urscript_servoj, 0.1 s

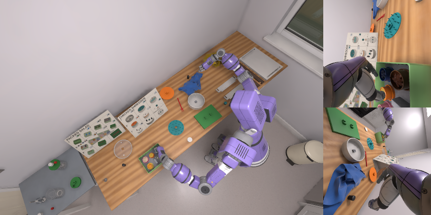R joints 78 54 -28 65 97 -82 -103, 599 -387 232, 59 -1 -81, 1 100 0, 35, tips 15 12 124, 15 81 125, 6 44 74, -10 40 66. L joints 24 58 10 96 71 -57 -71, 514 473 126, 48 39 -78, -59 81 5, 30, tips 15 -15 124, 15 -77 126, 6 -44 74, -10 -40 66. Torso joints 479. Base. Camera 283 511 1471, 29 -27 -92, -81 -57 -9
servoj([1.3615, 0.9429, -0.4838, 1.1273, 1.6916, -1.4274, -1.8020]) # right
rq_move(162) # right
set_thumb([0.015, 0.012, 0.124]) # right
set_index([0.015, 0.081, 0.125]) # right
set_middle([0.006, 0.044, 0.074]) # right
set_ring([-0.010, 0.040, 0.066]) # right
servoj([0.4179, 1.0146, 0.1712, 1.6679, 1.2337, -1.0015, -1.2329]) # left
rq_move(174) # left
set_thumb([0.015, -0.015, 0.124]) # left
set_index([0.015, -0.077, 0.126]) # left
set_middle([0.006, -0.044, 0.074]) # left
set_ring([-0.010, -0.040, 0.066]) # left
set_torso([0.479])
set_base([0.000, 0.000, 0.0000])

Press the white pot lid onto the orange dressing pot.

servoj([1.3639, 0.9439, -0.4833, 1.1297, 1.6913, -1.4286, -1.7994]) # right
rq_move(160) # right
set_thumb([0.016, 0.012, 0.124]) # right
servoj([0.3296, 1.0306, 0.2568, 1.7640, 1.3862, -1.1036, -1.2482]) # left
rq_move(175) # left
set_index([0.016, -0.078, 0.126]) # left
set_middle([0.007, -0.044, 0.074]) # left
set_ring([-0.010, -0.041, 0.065]) # left
set_base([0.000, 0.000, -0.0005])
